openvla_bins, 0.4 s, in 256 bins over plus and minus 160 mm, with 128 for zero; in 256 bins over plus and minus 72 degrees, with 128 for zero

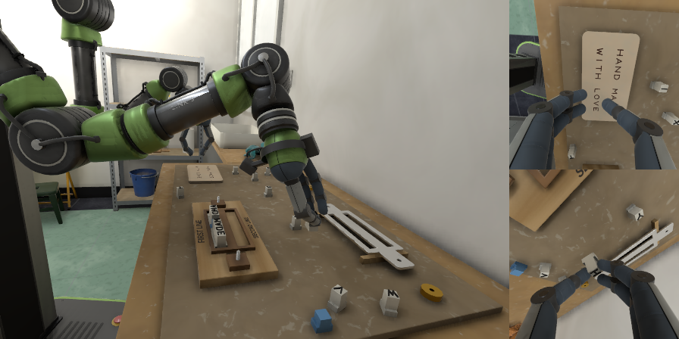R 100 72 424, 45 83 35, 28 -49 82, 8, tips 0 -13 145, 12 13 147, -12 11 145. L -196 -64 860, -8 96 27, 97 1 24, 22, tips 0 20 146, 12 -19 147, -12 -19 146. Base. Camera 1080, 7 -96 -27

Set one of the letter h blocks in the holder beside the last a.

59 110 172 135 51 107 0 128 128 128 128 128 128 128 128 128 128 128 128 128 128 128 43 128 128 128 128 128 128 128 128 128 128 128 128
